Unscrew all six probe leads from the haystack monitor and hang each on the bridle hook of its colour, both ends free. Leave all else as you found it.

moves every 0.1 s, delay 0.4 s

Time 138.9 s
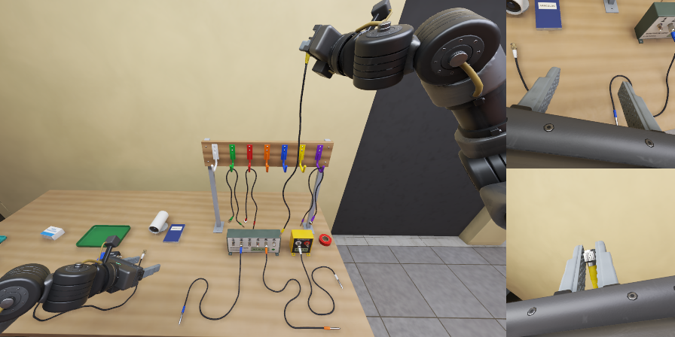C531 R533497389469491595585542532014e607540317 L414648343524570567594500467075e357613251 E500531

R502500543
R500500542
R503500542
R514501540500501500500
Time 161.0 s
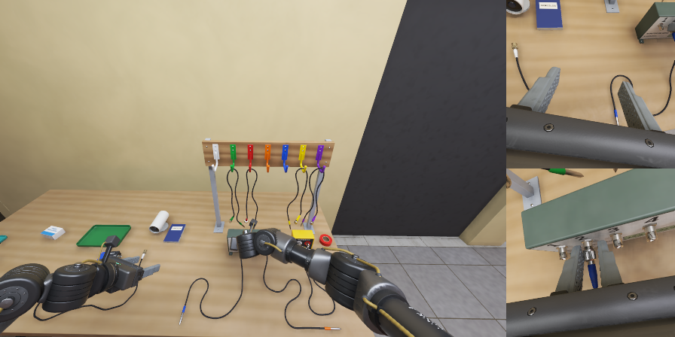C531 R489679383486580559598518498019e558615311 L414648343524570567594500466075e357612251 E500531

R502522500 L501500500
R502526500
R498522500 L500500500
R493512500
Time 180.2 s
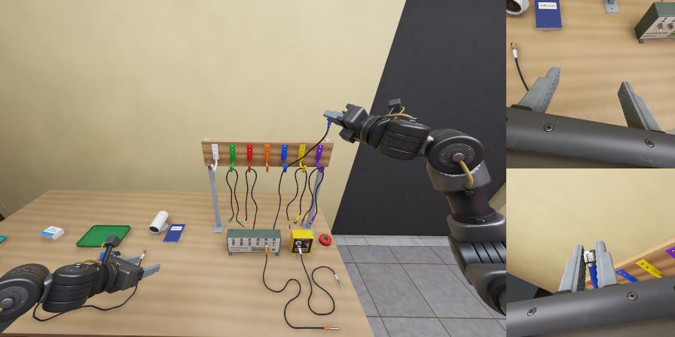C531 R558541393459501591569566530014e618588307 L414648343524571567594500466075e357613250 E500531

R499552469492500510500
R499554474492500510500
R500556478492500510500
R500557482493500510500e486552454
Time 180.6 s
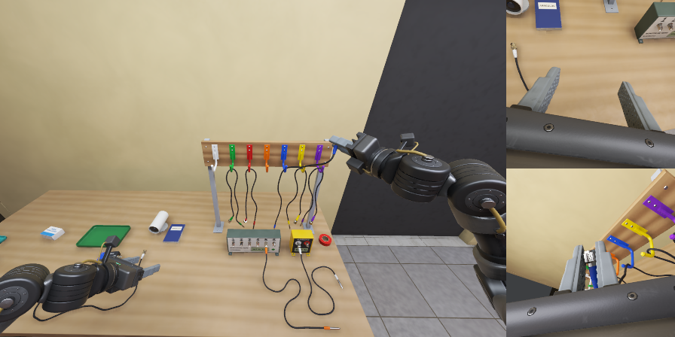C531 R558556375459504591561576524014e626597296 L414648343524570567594500466075e357613251 E500531

R499558487492501510500e479553455
R499559492492501510500
R498559501491501511500
R496559508491501511500
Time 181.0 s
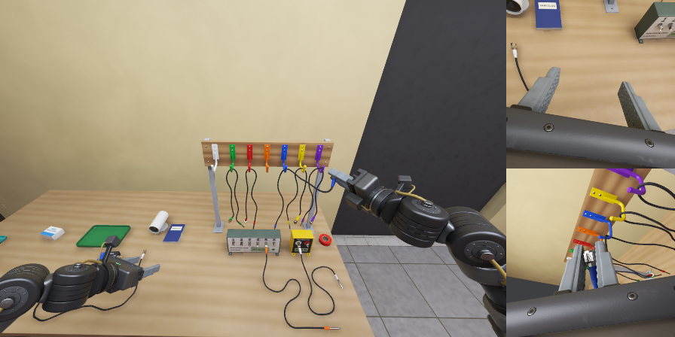C531 R558578365459508591550585515014e628612280 L414648343524571567594500466075e357612251 E500531

R493557516490501510500
R491556521490500510500
R489554524490500510500
R489552526490501510500
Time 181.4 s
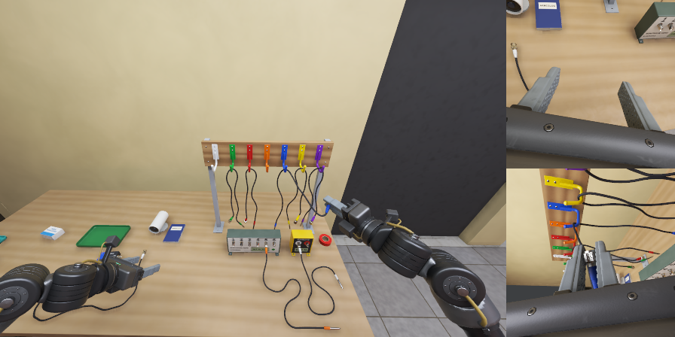C531 R557601363458512590537593505014e619631263 L414648343524570567594500467075e357613251 E500531

R488548527490501509500
R488545528490501508500
R488541528491501508500
R488538529491501507500
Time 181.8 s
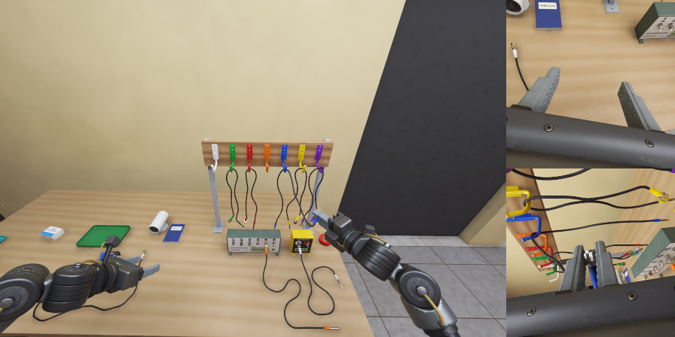C531 R554622372456518588523597492014e608640259 L414648343524571567594500467075e357612251 E500531

R486535531491501507500
R485532532491501507500
R485531533491501506500
R486528532491500505500
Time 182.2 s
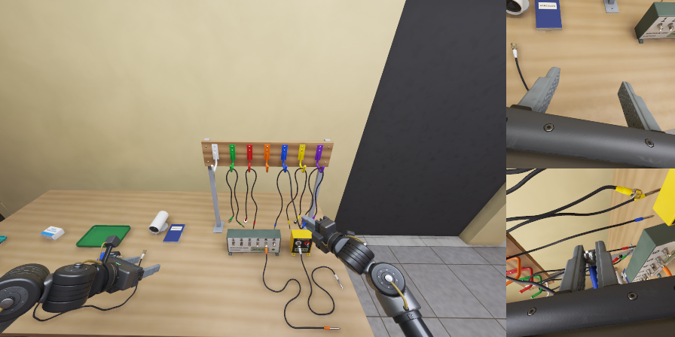C531 R549640383455523586511597480014e599643264 L414648343524571567594500467075e357613251 E500531

R491517522494500504500
R496507510
hold
hold
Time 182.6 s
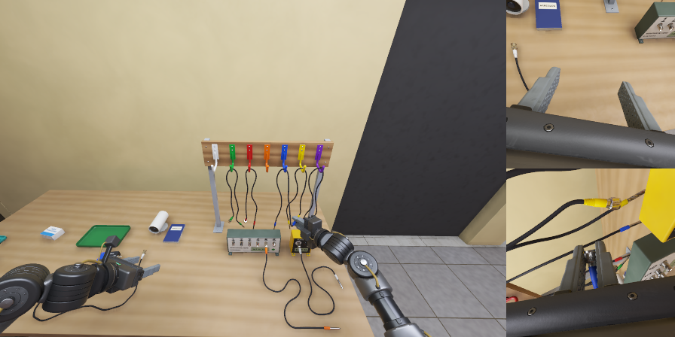C531 R543653395453529584503595468014e590642274 L414648343524571567594500467075e357613251 E500531

hold
hold
hold
R499500501
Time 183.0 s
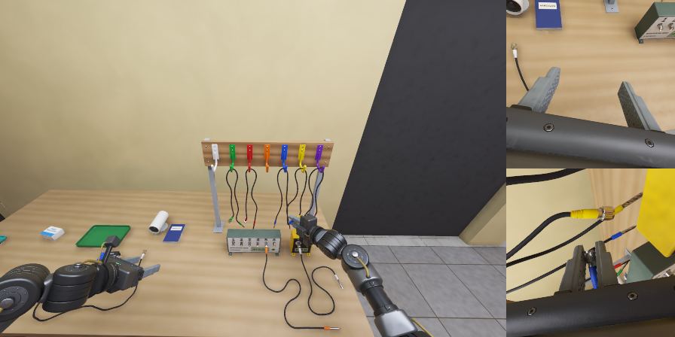C531 R542656399452531582500594465014e587640280 L414648343524570567594500467075e357613251 E500531

hold
hold
hold
hold
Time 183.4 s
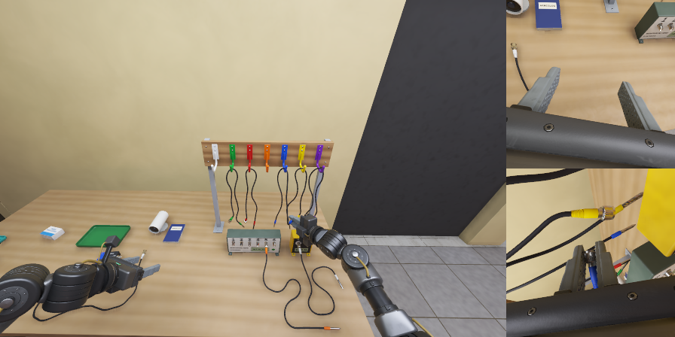C531 R542656399453531582500594465014e587639280 L414648343524571567594500467075e357613250 E500531

R500500500500500500540
R500500500500500500540
R500500500500500500540
R500499500500500500540
R500499500500500500528
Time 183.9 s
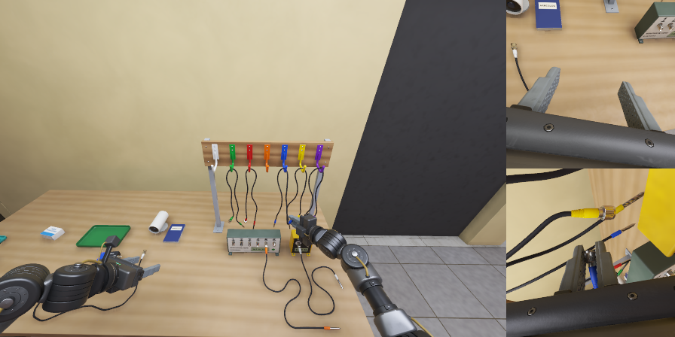C531 R542656400453531582500594465014e587639280 L414648343524571567594500467075e357613251 E500531

hold
hold
hold
R503499498500500499500
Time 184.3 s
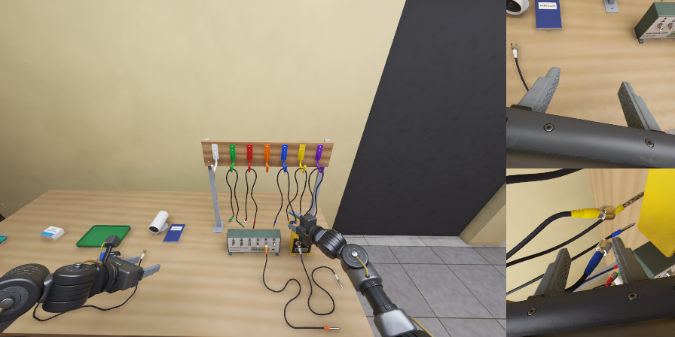C531 R541656400453531582500594465060e587639281 L414648343524570567594500467075e357613251 E500531

R516495487500498494500e515501490
R529490474500495490500e531499483
R532487467501492486500
R525489467501491484500
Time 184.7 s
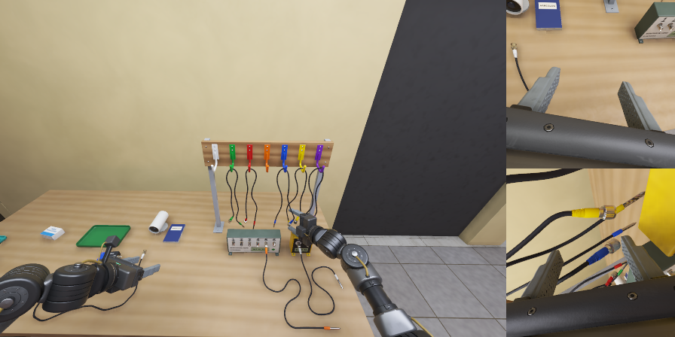C531 R541656400453531582500594465075e587639281 L414648343524570567594500467075e357613251 E500531

R512493473500491483500
R502497479500491482500
R494500485500491482500
R490503488500491482460
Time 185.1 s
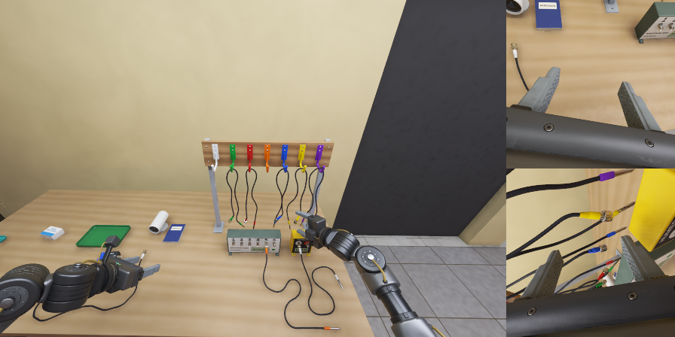C531 R550653392452536580513593465075e596639275 L414648343524570567594500466075e357613251 E500531

R488503489500491483460
R487504489500491483460
R484506489500491483500
R482507489500491483500
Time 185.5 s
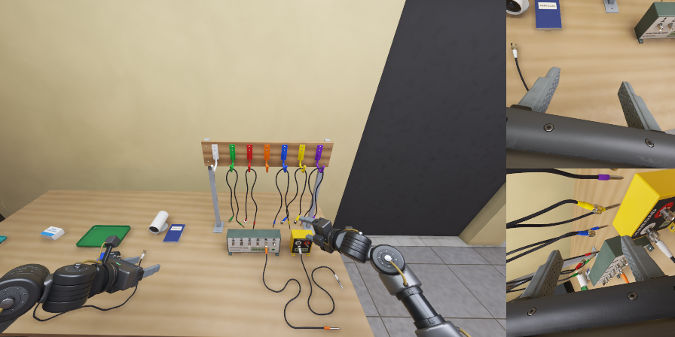C531 R552652383453548574538587469075e606636273 L414648343524570567594500467075e357613251 E500531

R479509489500491483500
R477510490500491483463
R474513491500491483500
R471514492500491482500e478501515
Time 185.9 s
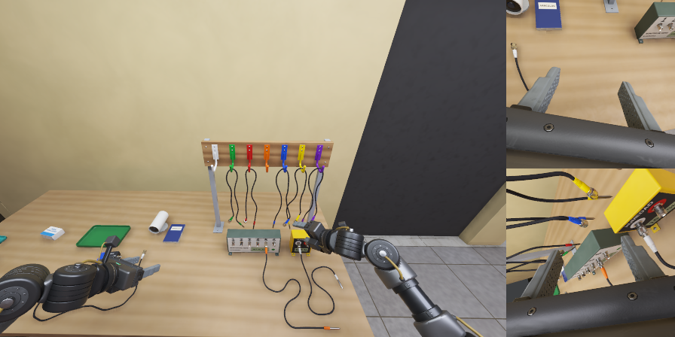C531 R547653379457558569561575475074e606633278 L414648343524570567594500467075e357613251 E500531

R468517493500491482500
R464518494500491483500
R462521496500491483500
R463520498500492484500
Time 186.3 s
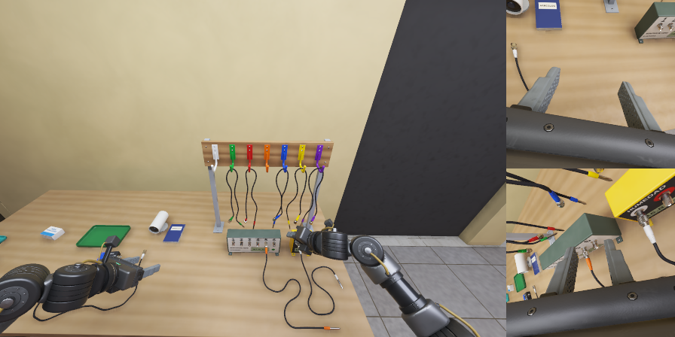C531 R538657375464567564579559483033e603631283 L414648343524570567594500467075e357613251 E500531

R475514499500495489500
hold
hold
R501499499
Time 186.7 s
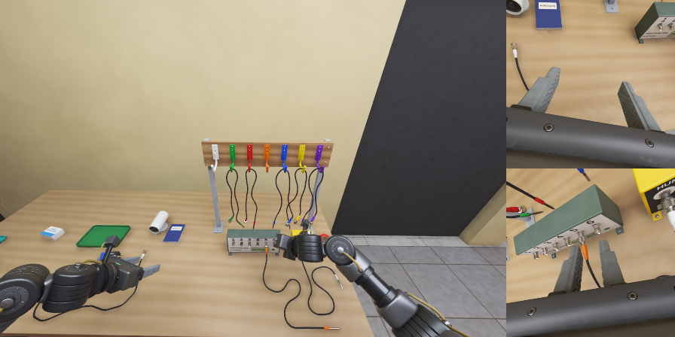C531 R525665372473575560592538494022e592632289 L414648343524570567594500467075e357613251 E500531

hold
hold
hold
R499500500
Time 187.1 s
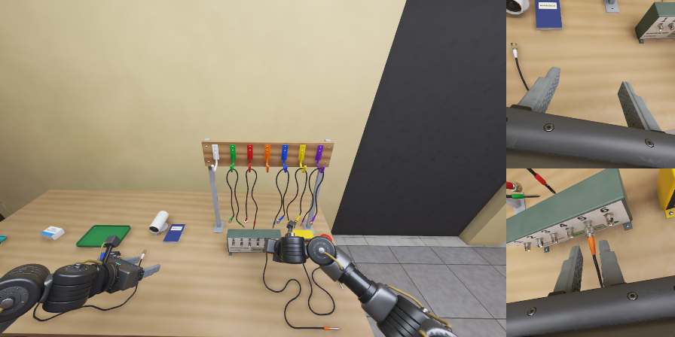C531 R518668372478577559596529498022e587631293 L414648343524571567594500467075e357613250 E500531

hold
hold
hold
hold
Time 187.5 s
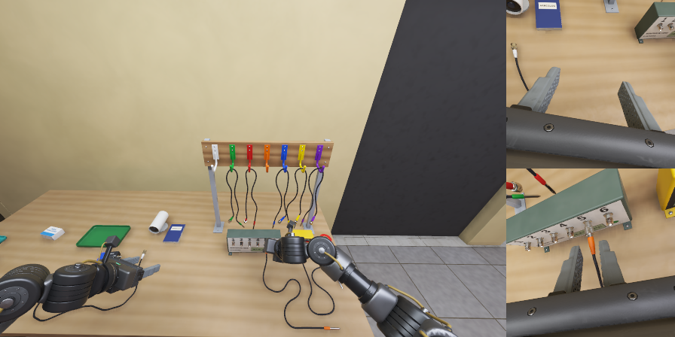C531 R518668372478577559596529498022e587631293 L414648343524571567594500467075e357613250 E500531

hold
hold
hold
hold
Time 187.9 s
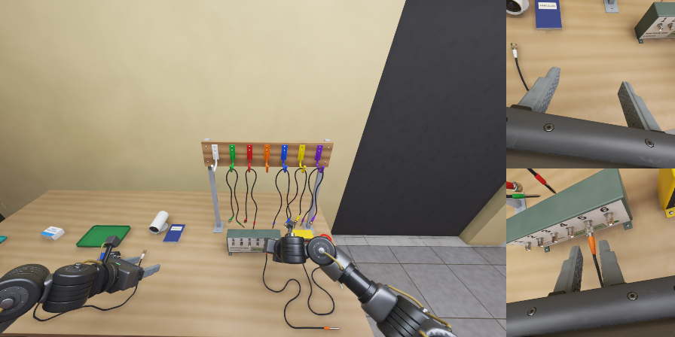C531 R518668372478577559596529498022e587631293 L414648343524570567594500467075e357613251 E500531

hold
hold
hold
hold
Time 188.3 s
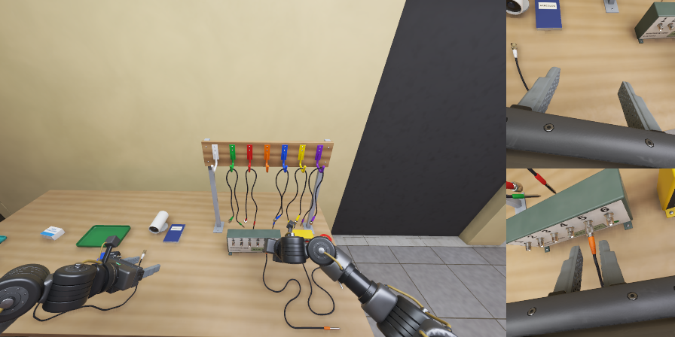C531 R518668372478577559596529498022e587631293 L414648343524570567594500467075e357613251 E500531

hold
hold
hold
hold
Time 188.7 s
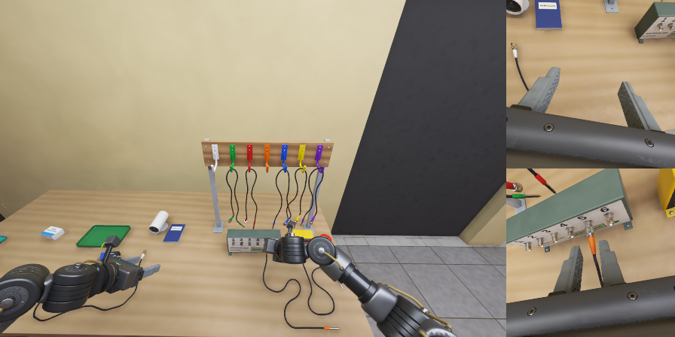C531 R518668372478577559596529498022e587631293 L414648343524570567594500467075e357613251 E500531

R496513509500500503500
R493526517500500505500
R493529520500500504500
R494522517
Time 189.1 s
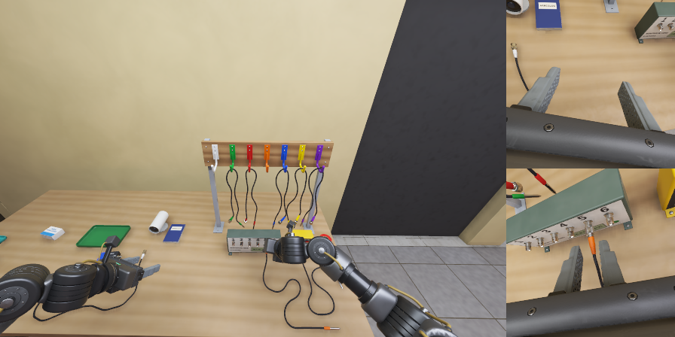C531 R518668372478577559596529498022e587631293 L414648343524570567594500467075e357613251 E500531

R494517514
R494515511
R496510507
hold
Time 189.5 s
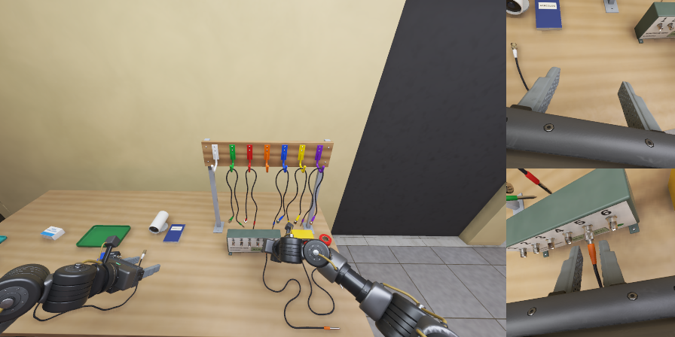C531 R516676377474577559594533498022e586630294 L414648343524571567594500467075e357613251 E500531

hold
hold
R501499500500500500478
hold
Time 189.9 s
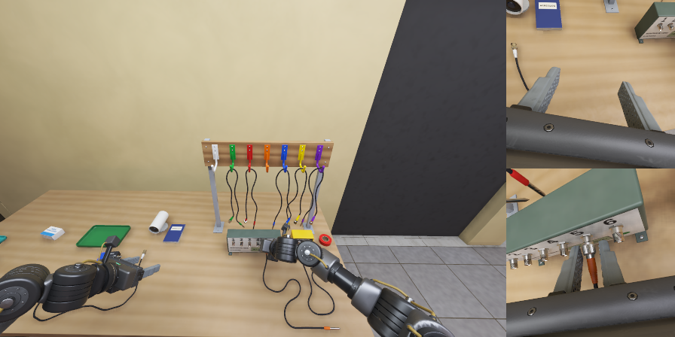C531 R514682382474576559594534498022e582629296 L414648343524570567594500467075e357613251 E500531

R500500500
hold
hold
hold
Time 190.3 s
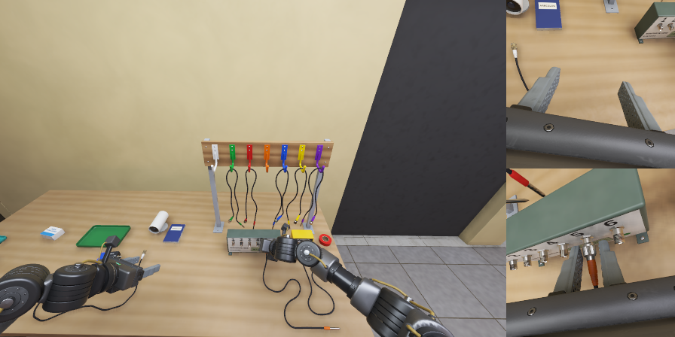C531 R514682382474576559594534498022e582629296 L414648343524570567594500467075e357613251 E500531

hold
hold
hold
hold
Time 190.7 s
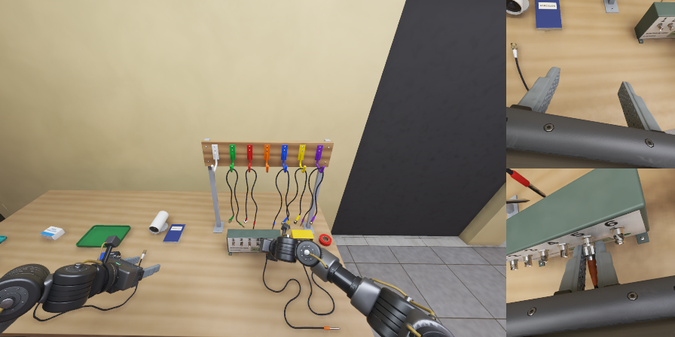C531 R514681382474576559594534498014e582629296 L414648343524570567594500467075e357613251 E500531

hold
hold
R500501500500500493500
R500501500500500486500
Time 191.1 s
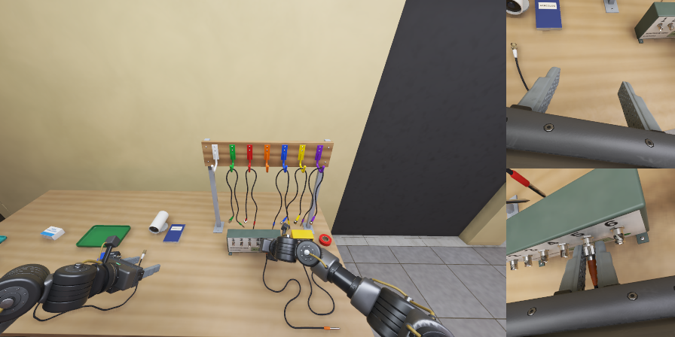C531 R514681382474576559594534498014e582629296 L414648343524570567594500467075e357613251 E500531

R501501500500500481500
R501501500500499481500
R501501500500499481500
R500500500499500483510
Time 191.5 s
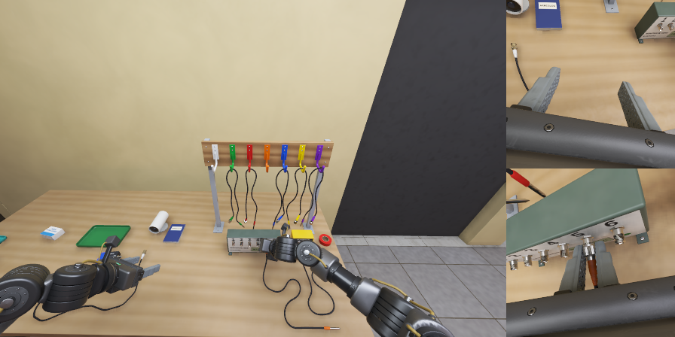C531 R514681382476577559595532498014e581629297 L414648343524570567594500467075e357613251 E500531

R500500500500500488504
hold
R500500500500499499500
hold
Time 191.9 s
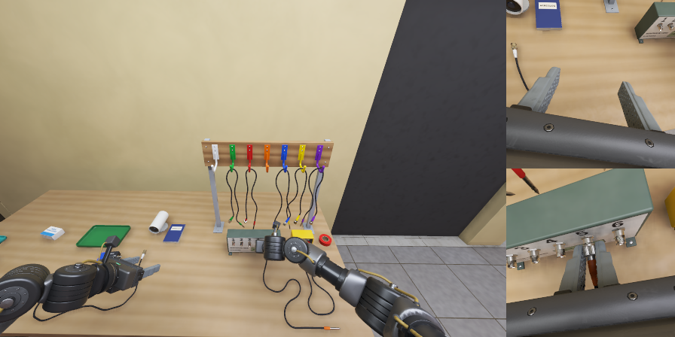C531 R515682382496581559600507498014e575625302 L414648343524570567594500467075e357613251 E500531

hold
R500499500500500501500
R500497500500500508500
R500494500500500514500e516510489
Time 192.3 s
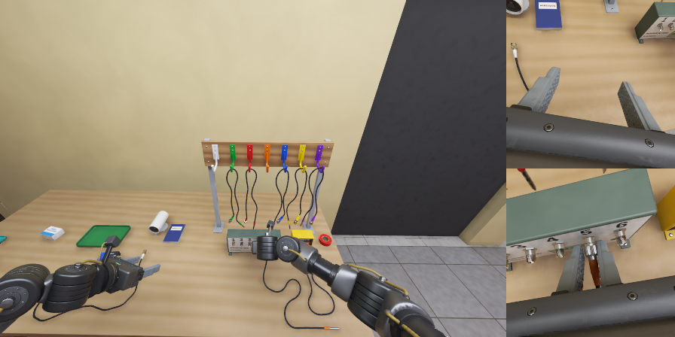C531 R515682382504581559600496498018e572624304 L414648343524571567594500467075e357613250 E500531

R504493500500500516500
R507496501500500512500
R505505502501500507500
R502515502
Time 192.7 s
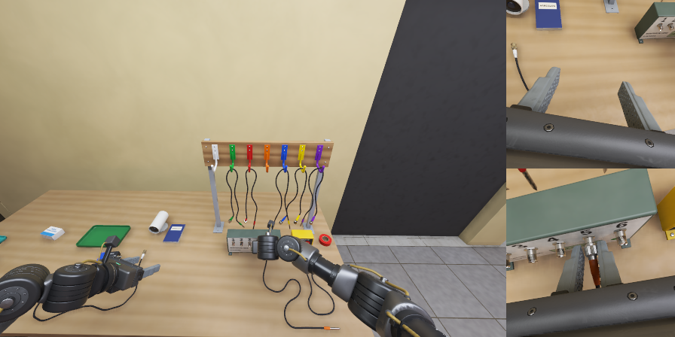C531 R514681382501581559600500498018e573624303 L414648343524570567594500467075e357613250 E500531

R500523501
R499526501
R494516500
R490505500
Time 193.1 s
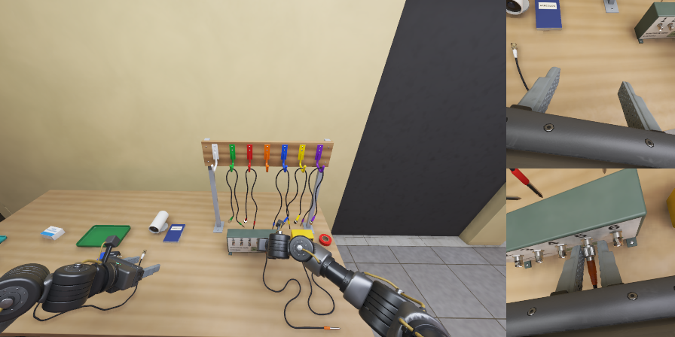C531 R515680382487580559599517499019e578627300 L414647343524570567594500467075e357612251 E500531

R491491500
R497482500
R501475501
R501472502
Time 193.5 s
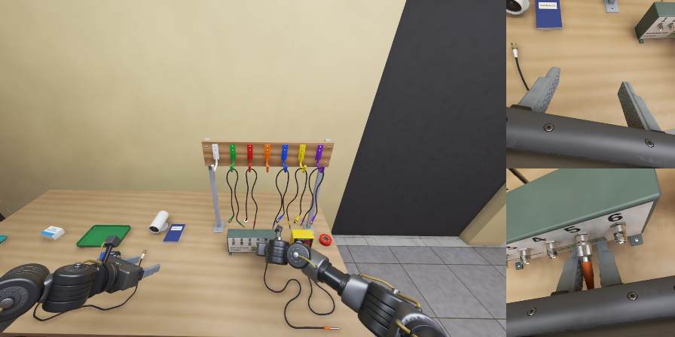C531 R514688383487579559598517498018e577628299 L414648343524571567594500467075e357612251 E500531

R505483500
R509495499
R508508500
R503518500
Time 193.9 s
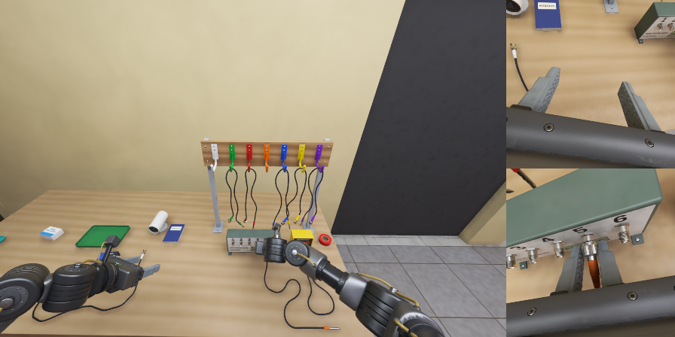C531 R513683382488580559599517498019e576627300 L414647343524571567594500466075e357612250 E500531

R500524500
R498524500
R495516500 L502500501
R491505500499501500500
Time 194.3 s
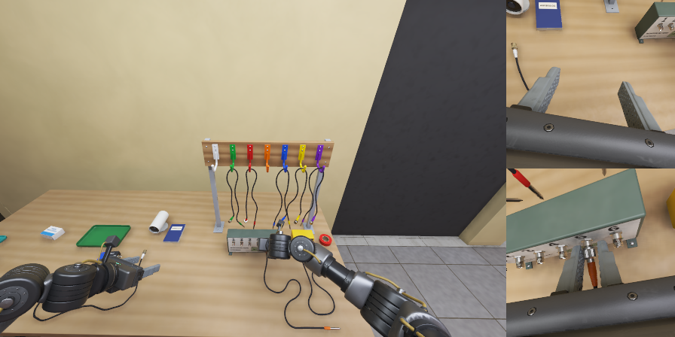C531 R515679382487579559599517498019e579627300 L414648343524570567594500467075e357612251 E500531

R491491500e492501500
R496482500500500500500 L499500499
R500475501
R501473501
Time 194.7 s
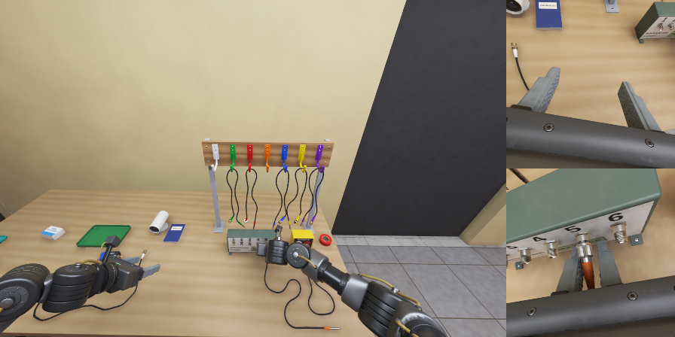C531 R514687383487579559599517498018e577627300 L414648343524570567594500467075e357613251 E500531

R505483500
R509495500
R507508500
R504518500
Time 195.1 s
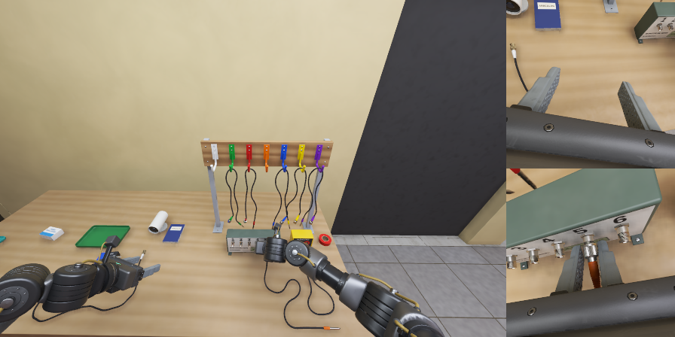C531 R513683382488580559598517498019e576628299 L414648343524571567594500466075e357613250 E500531

R500523500
R499524501
R495516500 L501500501
R491505500
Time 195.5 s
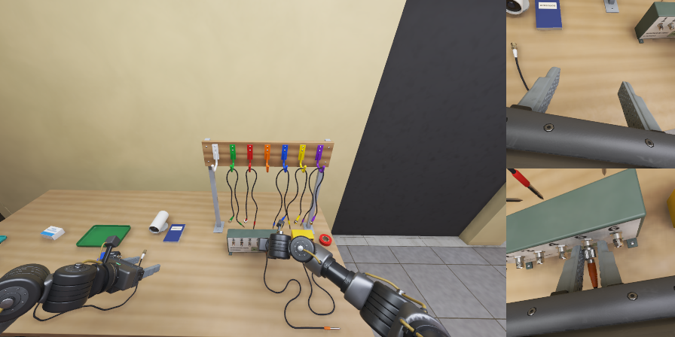C531 R515680383487579559598518498019e579627299 L414648343524570567594500466075e357613251 E500531

R492491500
R496481500
R500474501 L499499499
R501474501
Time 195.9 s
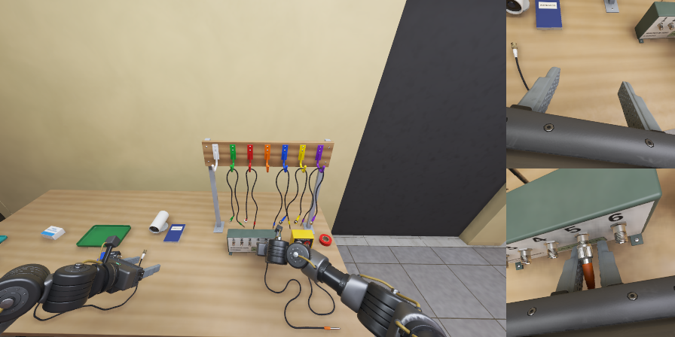C531 R514688383487580559598517498018e576628299 L414648343524570567594500467075e357613251 E500531

R505484500
R509494500e508503496
R509499500
R506501500
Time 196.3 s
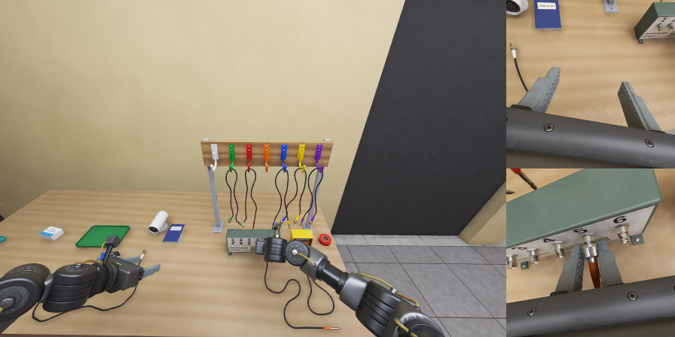C531 R513683382488580559599517498019e576627300 L414647343524571567594500467075e357613251 E500531

hold
R504501500 L502500500
hold
R504505500
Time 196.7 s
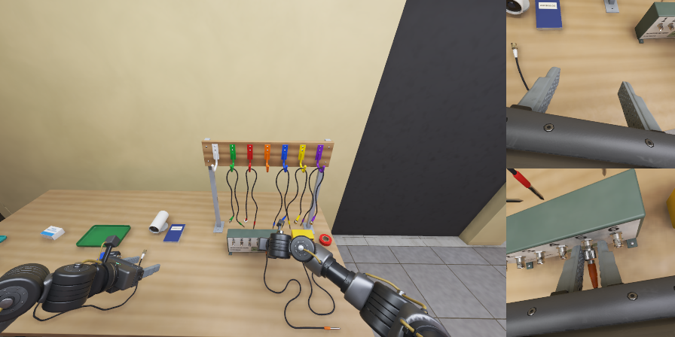C531 R516679382487580559598518498019e579628299 L414647343524570567594500467075e357612251 E500531

R503513500
R501522500
R501525500
R497521500
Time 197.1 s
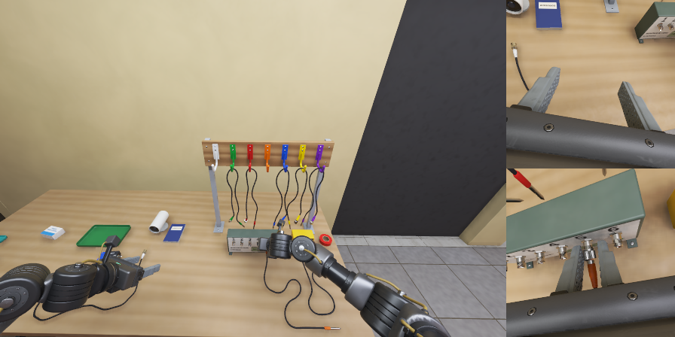C531 R516679383486579559598518499019e579628299 L414648343524570567594500466075e357613251 E500531

R492511500
R491498500 L500499500
R494485500
R499478501
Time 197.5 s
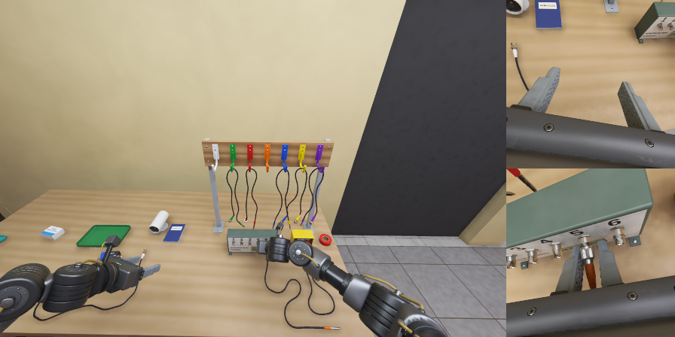C531 R515684383486579559598518499019e578628299 L414648343524570567594500467075e357613251 E500531

R500473502 L500500499
R502479501 L499500499
R507488500
R508501499
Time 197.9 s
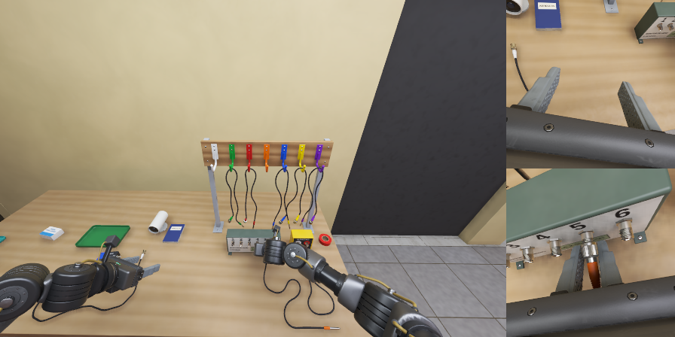C531 R512686382488580559599517498020e575628299 L414647343524571567594500467075e357612250 E500531

R506513500 L501500500
R501521500
R500525500
R497520500 L501500501
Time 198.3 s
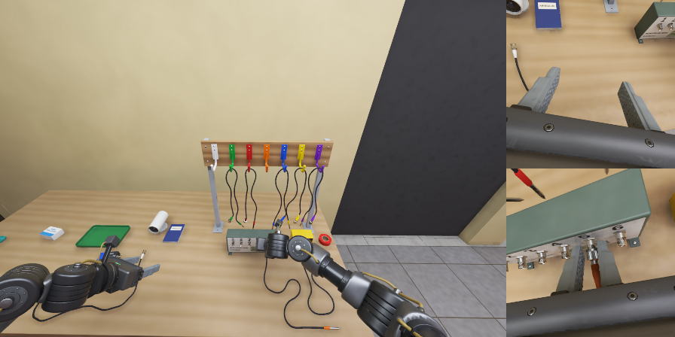C531 R514679383487580559598517498018e577627299 L414647343524571567594500467075e357612251 E500531

R492510500
R491497500
R495485500
R498478500e501500499 L499500499
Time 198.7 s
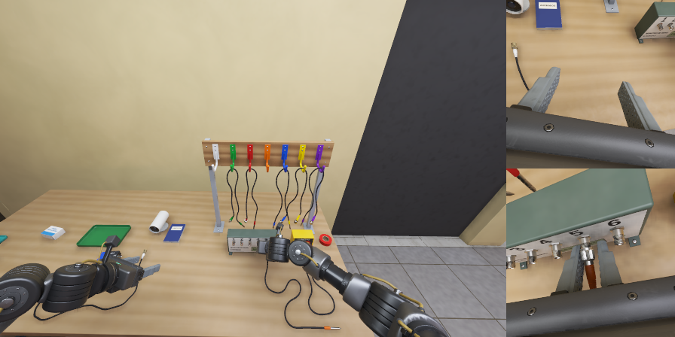C531 R515685383487579559598518498019e578628299 L414647343524570567594500467075e357612251 E500531

R499476500
R502481500
R508490499 L499500500
R509502499
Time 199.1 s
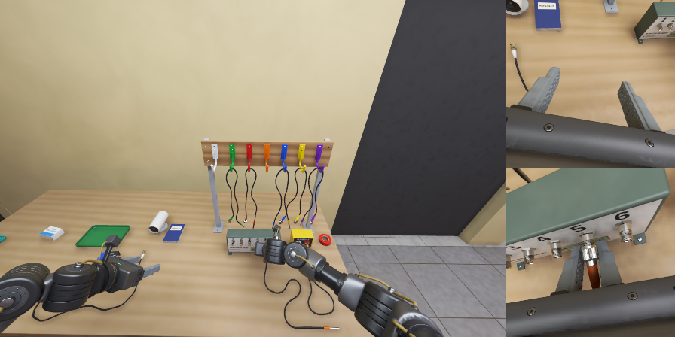C531 R512686383488580559599517498019e575628300 L414647343524571567594500467075e357612251 E500531

R506514500
R501520501
R500523501
R497519500 L501500501
